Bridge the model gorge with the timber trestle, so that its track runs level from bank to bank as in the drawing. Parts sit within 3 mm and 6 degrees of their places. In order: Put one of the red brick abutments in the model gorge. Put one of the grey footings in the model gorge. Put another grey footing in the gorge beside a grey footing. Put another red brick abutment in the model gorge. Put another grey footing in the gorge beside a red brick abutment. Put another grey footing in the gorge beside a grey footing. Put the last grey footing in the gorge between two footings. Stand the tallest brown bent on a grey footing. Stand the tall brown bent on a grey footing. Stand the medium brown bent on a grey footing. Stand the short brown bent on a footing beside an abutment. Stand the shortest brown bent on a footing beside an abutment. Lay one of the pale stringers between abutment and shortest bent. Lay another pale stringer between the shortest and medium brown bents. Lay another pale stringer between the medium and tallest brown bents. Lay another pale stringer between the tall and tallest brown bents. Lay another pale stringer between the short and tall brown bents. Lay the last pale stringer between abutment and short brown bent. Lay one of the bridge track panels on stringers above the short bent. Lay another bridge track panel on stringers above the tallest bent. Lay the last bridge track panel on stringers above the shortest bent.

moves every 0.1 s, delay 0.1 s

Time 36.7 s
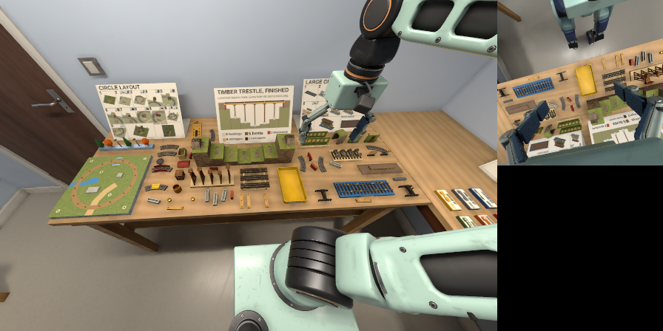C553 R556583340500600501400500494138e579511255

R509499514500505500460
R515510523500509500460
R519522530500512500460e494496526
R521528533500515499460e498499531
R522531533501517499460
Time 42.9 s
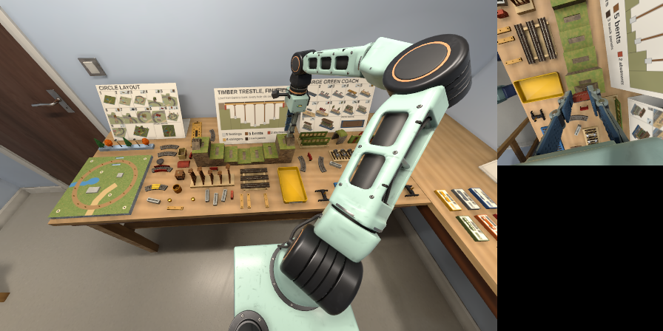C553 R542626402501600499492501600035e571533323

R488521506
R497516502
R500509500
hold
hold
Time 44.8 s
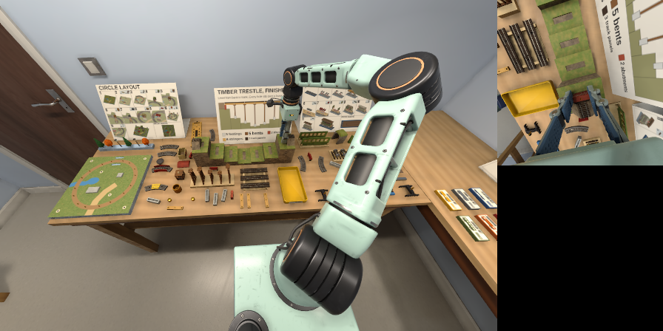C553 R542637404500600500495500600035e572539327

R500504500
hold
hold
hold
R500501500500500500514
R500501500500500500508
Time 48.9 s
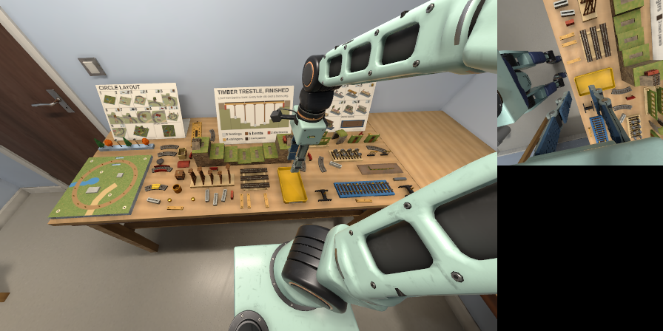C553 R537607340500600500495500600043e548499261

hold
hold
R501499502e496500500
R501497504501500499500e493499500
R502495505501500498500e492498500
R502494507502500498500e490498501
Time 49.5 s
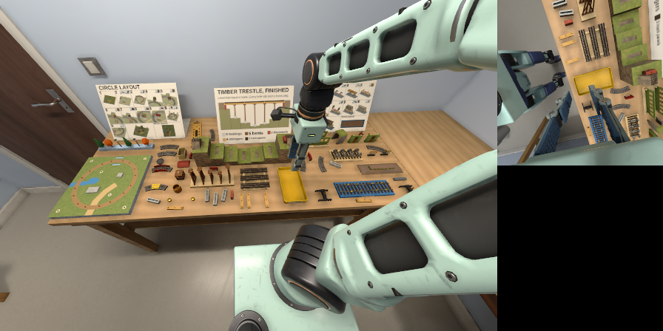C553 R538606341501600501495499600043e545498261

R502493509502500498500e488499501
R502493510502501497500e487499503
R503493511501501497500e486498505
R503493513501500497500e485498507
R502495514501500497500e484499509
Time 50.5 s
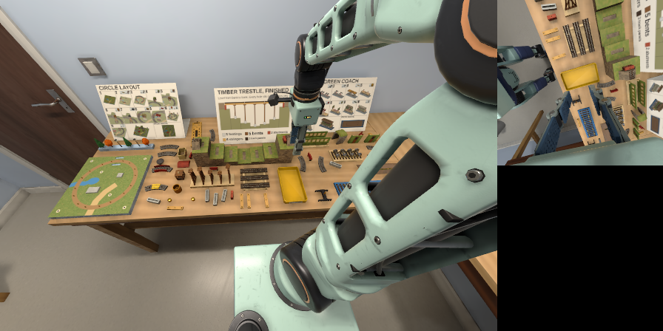C553 R539601355510599503496497600043e531498272

R500505514499499501500e497503517
R500506513499500502500e502503516
R501506513499500502500e504503517
R500506513499500503500e504502515
R499506511500500503500e505502513
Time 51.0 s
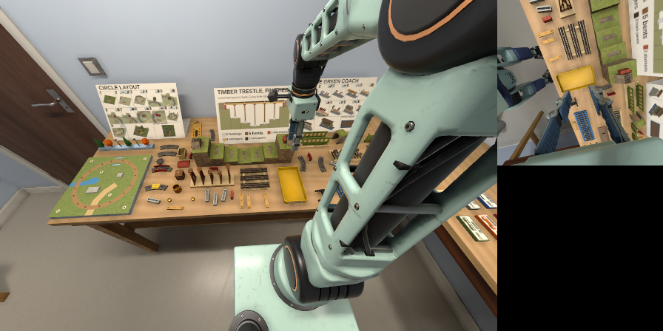C553 R539604362506600500495500600043e531499281

R500505509500500503500e506503511
R500504508500500503500e506503510
R500504507500500503500e505502508
R500503505500500502500e505502506
R500502503
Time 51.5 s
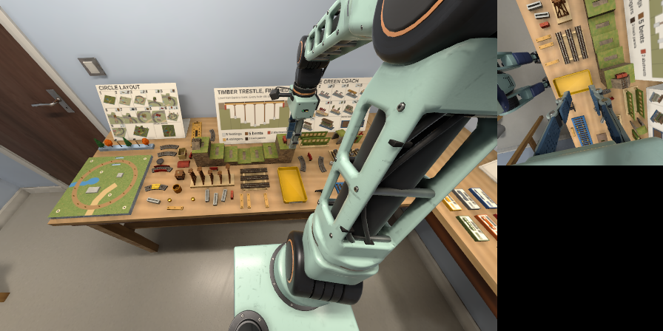C553 R539607367501600500495500600043e534501286

R500500502500500501500
hold
hold
R508497502500498500500
R517496504500496500525
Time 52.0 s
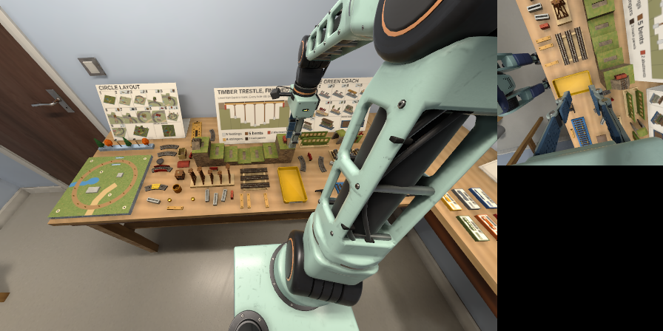C553 R540606368500600500494500600043e535501287

R530505507500492500500
R540515510500488500500
R545522512500486500500
R545524511500485500500
R544525511501483499500
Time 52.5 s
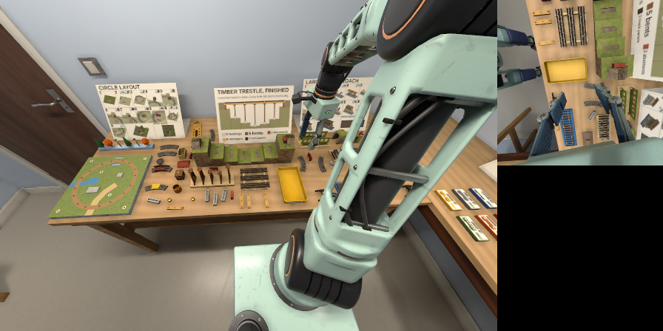C553 R561614373499600499472500596068e542505297

R545526511501482499500
R544526510500482500500
R544526511501481500500
R543526511501481499500e530519518
R543526511501481499500
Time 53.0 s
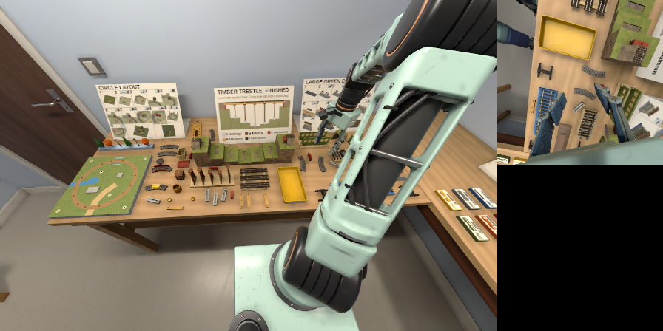C553 R585629379499600500440499580068e557514309

R543528511501482499500
R541529511500483499500
R539531510500484499500
R537533509501485500500
R530534507501488500500
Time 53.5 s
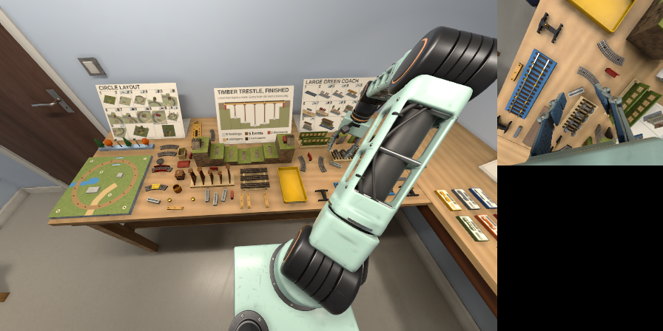C553 R608645384498600500418499557068e574530318

R520532505501491499500
R509526504501494499500
R502518502
R500509500
hold
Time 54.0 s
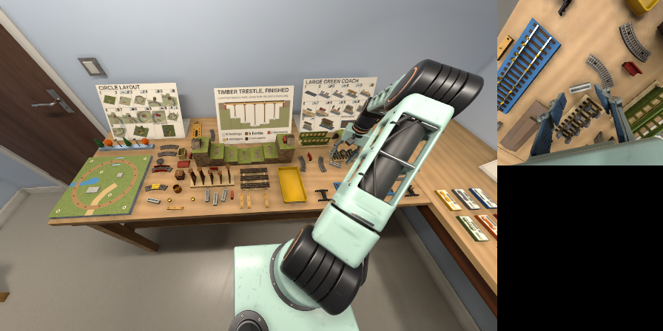C553 R613658386499600501413498549068e579539322

R500500500
hold
hold
R499507501
R499515501
R500519501
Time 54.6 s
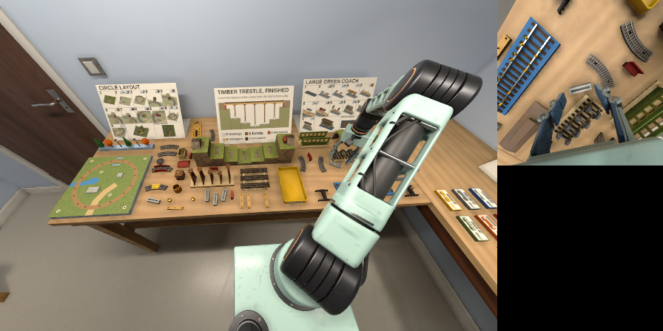C553 R613661386499600501413499549068e579540323

R501518500
R500512500
R500506500
R500503500
hold
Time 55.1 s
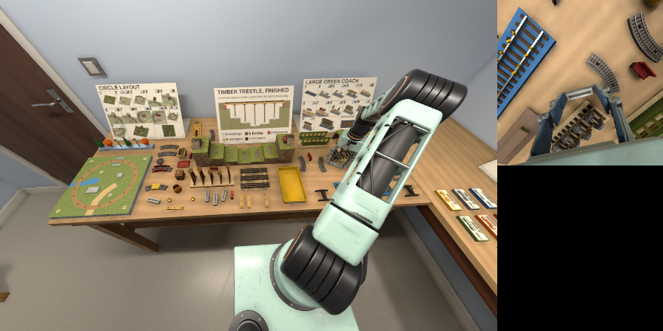C553 R613667386499600501413498549068e580544324

hold
R500499500500500500485
hold
hold
hold
hold
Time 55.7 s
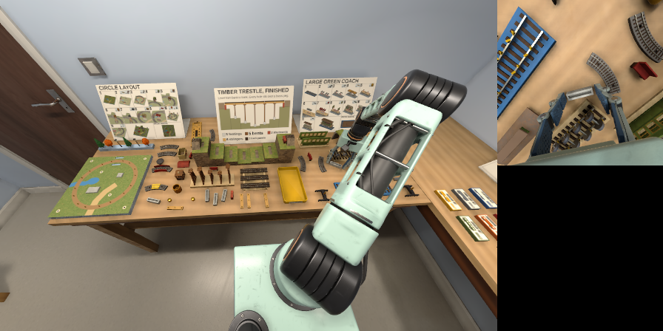C553 R613667386499600501413498549068e580544324

hold
hold
hold
hold
R500496500500500500495
R500491500
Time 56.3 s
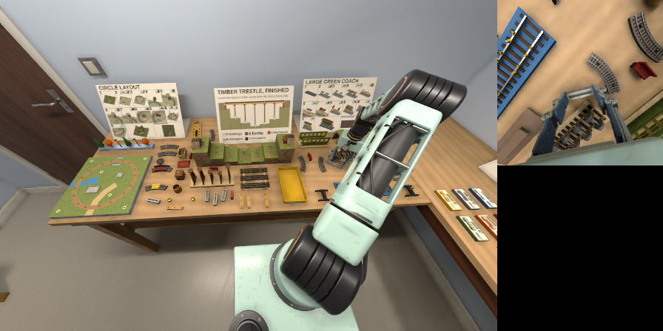C553 R613666386499600501413499549058e580543324

R500491500
R500495500
R500498500
hold
hold
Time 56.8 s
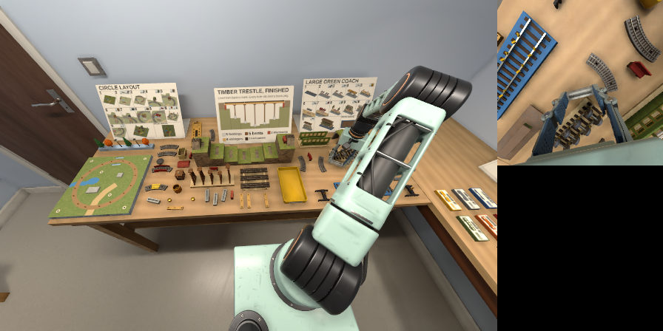C553 R613664386499600501413499549058e580542323

R500488500500501500500
R499475500500503500500
R496462501500505500500
R492455502500507500500
R486452503499510500500
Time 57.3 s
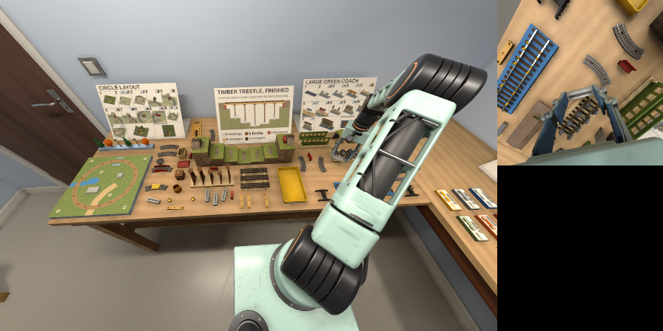C553 R612648386499600502417499555058e575533320

R478454504499511500500
R471459506500511500500
R464464508500512501500e479481492
R458472509499513501500
R454479509499513501500
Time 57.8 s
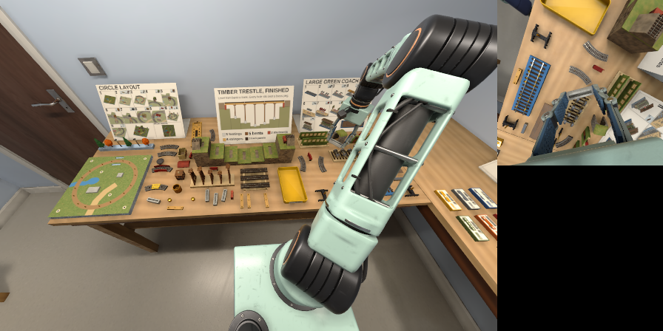C553 R594627390499600501432499573058e562522316

R452486510500513500500
R451491510500513500500
R449494510500514501500
R448494511500514501500
R450495510500513500500
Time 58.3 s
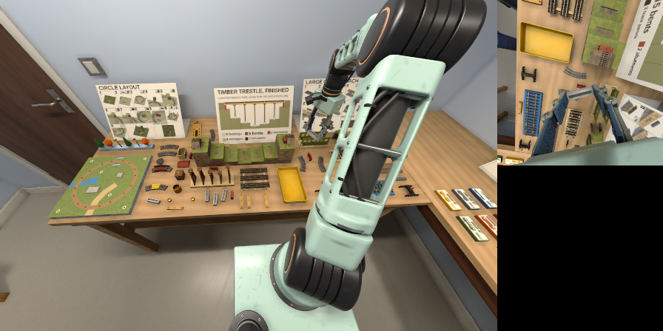C553 R567621395499600501453499588058e549517316

R449498510500513500500
R449503511500513501500
R450508511500513501500
R454517510501513501500
R459526509501512500500
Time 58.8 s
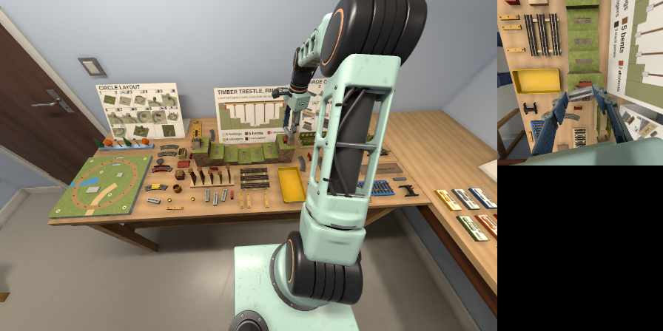C553 R540625401499600500476499597058e536519321

R467537507500510500500e488515517
R477543505500509500500
R486543503501508501500
R493538501501506501500
R497529500501504501500
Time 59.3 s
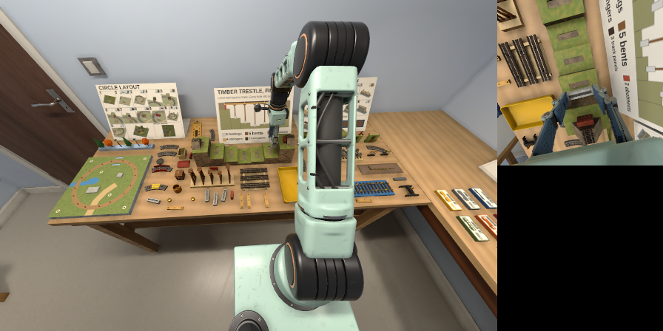C553 R528647403499600500493500600058e531528330

R500519500501502500500
R501509500
hold
hold
hold
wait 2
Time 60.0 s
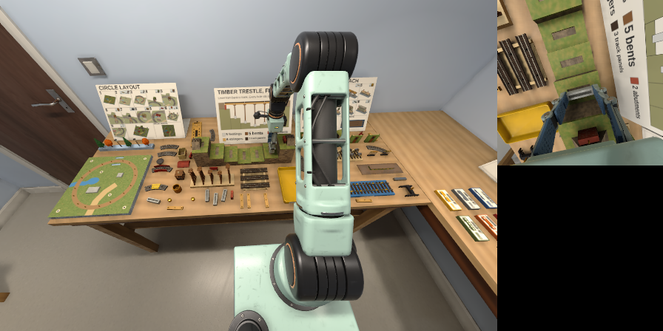C553 R528652404499600501495499600058e531530332

hold
R500501500
R499504499
R499506498
R499505499
R500505499
R500505500
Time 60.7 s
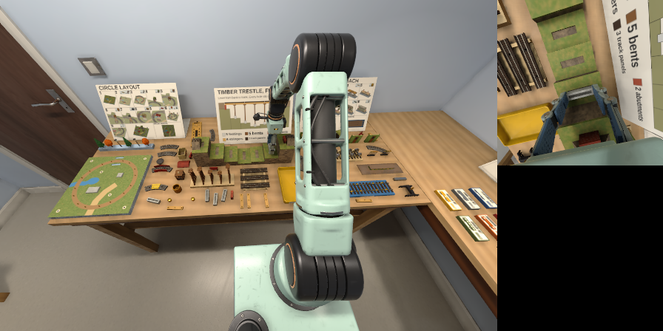C553 R528655403499600501495499600058e531531333

R500505500
R500504500
R500503500
hold
hold
R500501500500500500515
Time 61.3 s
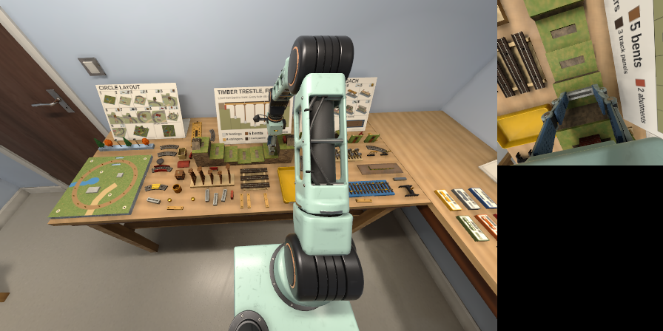C553 R528656403499600501495499600058e530532333

R500501500500500500507
hold
hold
R500496500
R499486500
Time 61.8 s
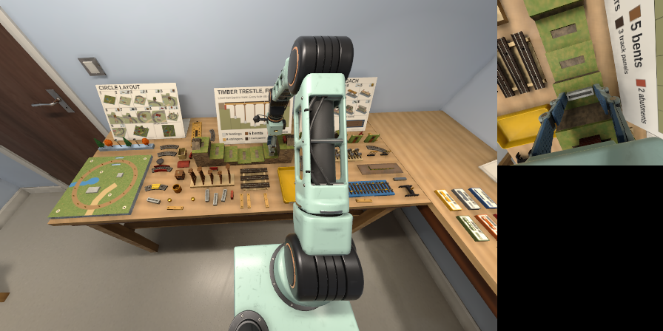C553 R528656403499600501495499600065e530531333

R495475495500501500503
R487469486500502500500
R478469476500502500500
R471478469499502500500
R467486465499502500500
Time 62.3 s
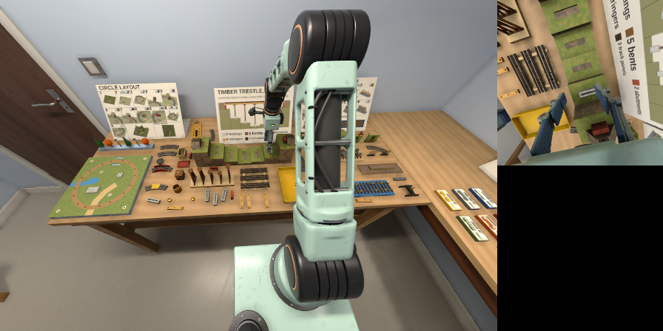C553 R519641394499600501497499600068e526520322

R466490464499503500500
R466490463499503500500
R466490463499503501500
R466490464499503501500
R466490463499503500500
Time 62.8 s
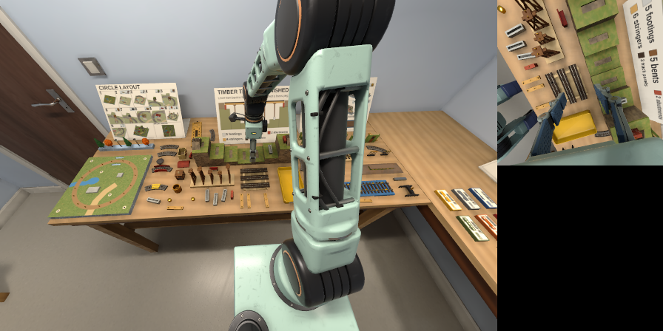C553 R500636373499600501503499600068e519510307

R465490463499503500500
R465490463499503500500
R466491464499503501500
R466491463499502501500
R466496464499502500500
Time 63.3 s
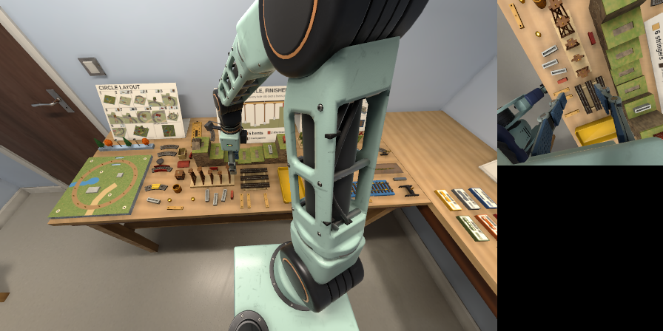C553 R479630351499600501509499600068e515504293

R469508467499502500500
R475524474499502500500e489504506
R487539486
R496546496
R499543500500500501500
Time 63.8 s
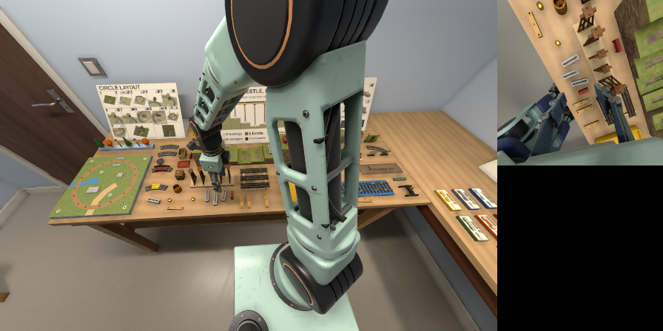C553 R470648341500600500511501599068e507508298

R500535499
R501525499
R500515500
R500507500
hold
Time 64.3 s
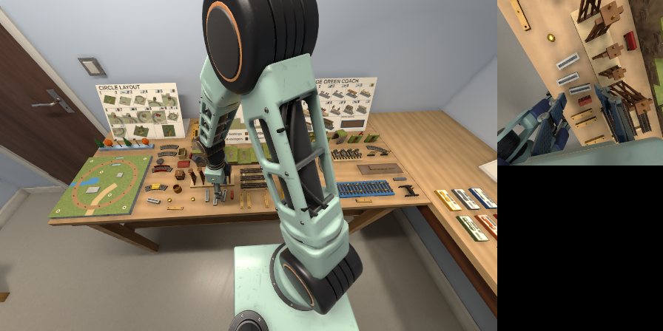C553 R470658341499600500511500599068e502514305

hold
hold
hold
R502507499
R503515499
R502519499
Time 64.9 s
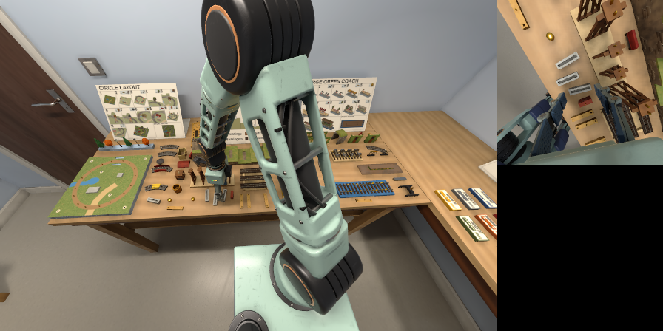C553 R471661341499600500511500599068e501515307

R500518500
R500513500
R500508500
hold
hold
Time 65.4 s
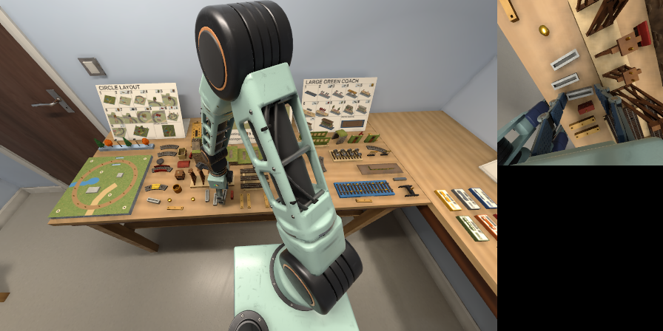C553 R471667341499600500511500599068e498519310

R500500500500500500486
hold
hold
hold
R500499500
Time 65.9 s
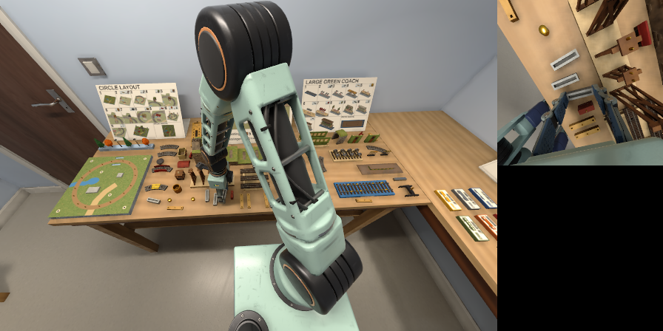C553 R471667341499600500511500599058e498519310

R500495500
R500491499500500500495
R500492499
R499494500
hold
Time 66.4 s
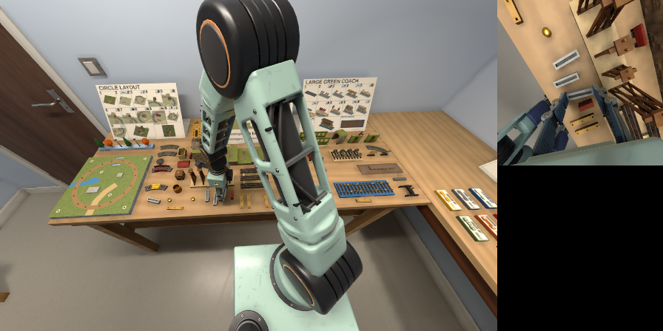C553 R471664341499600500511500599058e499517308

hold
hold
R501488500
R501475500
R501461502
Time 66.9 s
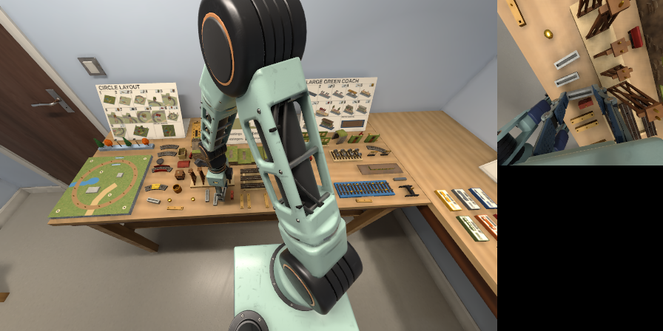C553 R471658341499600500511500599058e502514305

R502453504500499500500
R506450510499498500500
R511453517499498500500
R517461527499498499500
R522470535500497499500
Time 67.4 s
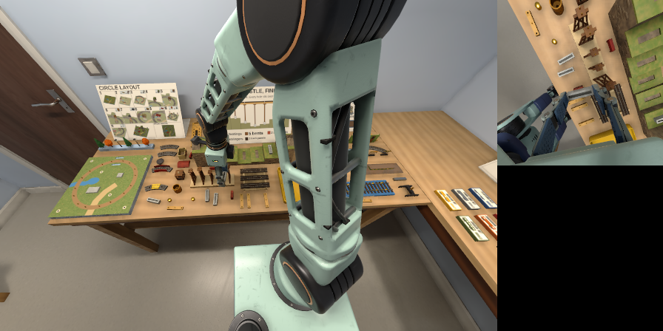C553 R476633348499600500508500600058e513505294

R526483542500497500500
R529494544500497500500e509508522
R529503545500497499500
R528509545501497500500
R528512544501497500500
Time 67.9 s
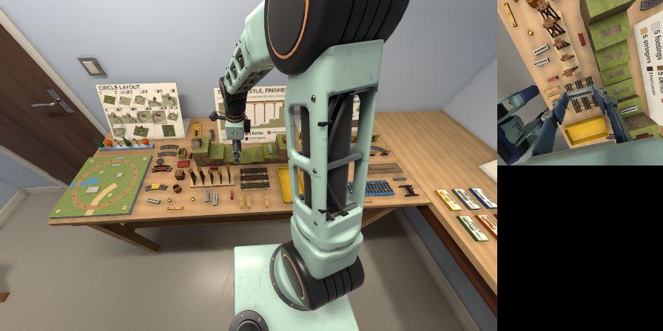C553 R492631374498600499501501600058e518509305

R529514544501497500500
R528518543501497499500
R526522541
R523528537501498500500
R521533533501497500500
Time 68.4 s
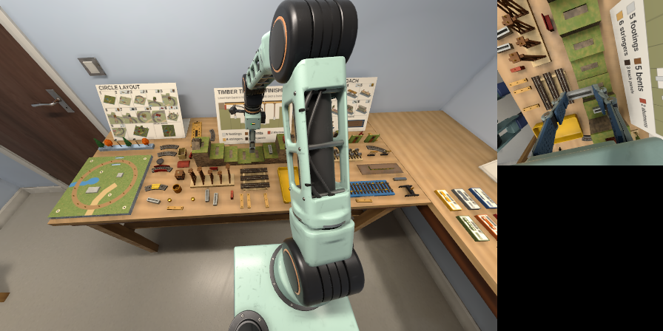C553 R505641395499600499497501600058e521522324

R516537524
R509537515502499500500
R504530506
R501520502
R499510500
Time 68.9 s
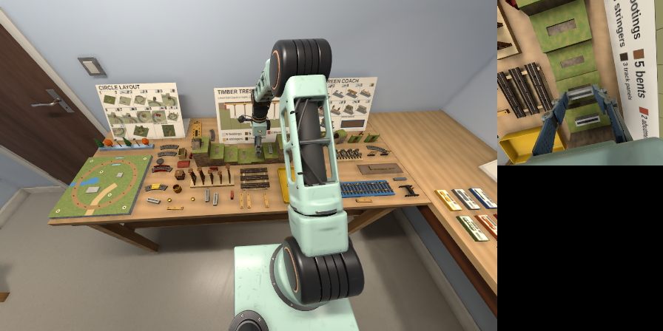C553 R510658402498600500495500600058e522534334

hold
hold
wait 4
R500501500
R501504499
R501505499
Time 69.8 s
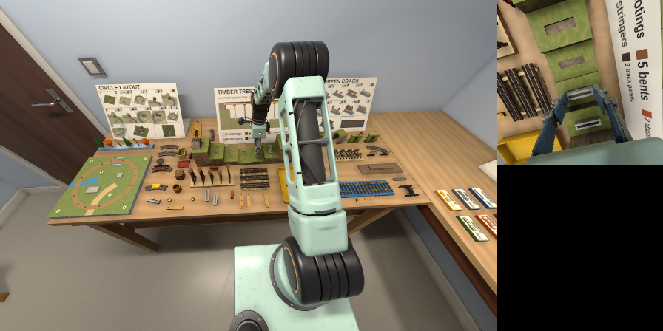C553 R510659402499600500495500600058e522534335

R500505500
R500505500
R500505500
R500503500
hold
